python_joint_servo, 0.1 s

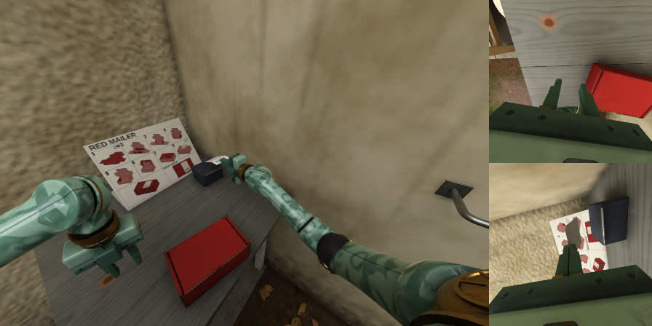R joints 40 20 -19 81 43 -25 88, 727 -211 174, 94 32 -10, -10 -3 -99, 0. L joints 80 33 -71 111 125 -130 133, 444 128 152, -1 0 -100, 23 -97 0, 34. Torso joints 302. Base. Head -26 34. Camera 161 -38 557, 75 -36 -56, -43 -90 0
right.servo_j([0.703, 0.347, -0.337, 1.415, 0.744, -0.441, 1.538])
right.gripper.move(0.000)
left.servo_j([1.394, 0.583, -1.241, 1.935, 2.187, -2.262, 2.329])
left.gripper.move(0.034)
torso.move(0.302)
base.move(0.000, 0.000, 0.000)
head.move(-0.448, 0.588)

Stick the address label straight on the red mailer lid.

right.servo_j([0.704, 0.347, -0.338, 1.414, 0.745, -0.438, 1.537])
